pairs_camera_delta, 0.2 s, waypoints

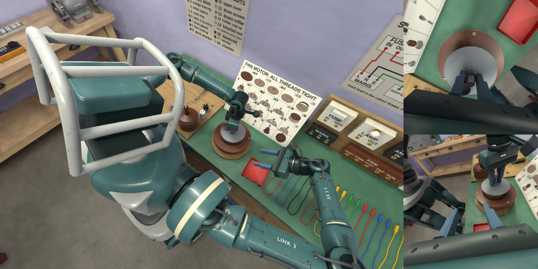R 236 93 772, -72 -11 68, 52 -73 44, 55. L 155 -25 935, 3 52 85, -34 81 -48, 26. Base. Camera 928, -3 -52 -85

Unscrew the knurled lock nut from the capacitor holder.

R: position x=+0 y=+0 z=+0 rotation rx=+0.0 ry=-0.3 rz=-0.1 | L: position x=+0 y=+0 z=+0 rotation rx=-1.5 ry=-25.6 rz=-41.4 grip=-10 | base forward=-1 left=+0 turn_left=+0.0
